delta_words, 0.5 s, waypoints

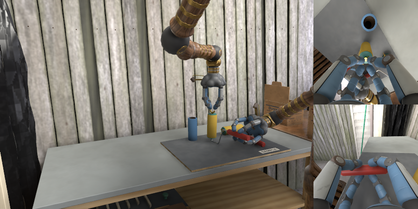R 384 390 1113, -86 13 -49, -24 74 63, 33, tips 0 -26 177, 26 -4 177, -2 26 177, -26 5 177. L 295 276 1269, -1 100 0, -49 -1 87, 17, tips 0 19 179, 18 0 179, 0 -18 179, -18 -1 179. Base. Camera 491, -1 20 98, 100 4 0

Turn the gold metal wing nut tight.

R right 0 tipaway 0 close 15t497517491i478518488m516477486r525480485 L down 1 tipaway 1 ccw 59t500499500i501499500m500500500r500500499 B500500500
